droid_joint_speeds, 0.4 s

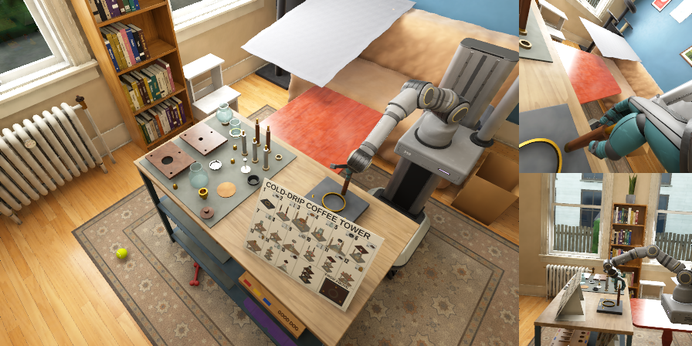R joints 25 54 24 67 144 -97 -21, 471 -155 152, 0 0 -100, -92 -40 0, 31, tips 13 18 104, 17 61 105, 3 61 105. Torso joints 587. Base. Camera 1276 136 1063, -47 -46 -75, -69 73 -1

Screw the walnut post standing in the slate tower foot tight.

[0.13, -0.49, 0.14, 0.91, -0.66, 0.80, -0.78, 0.62, 0.000, 0.000, 0.000, 0.000, 0.000, 0.000, 0.000, 0.000, 0.000, 0.000, 0.000, 0.000, 0.000]
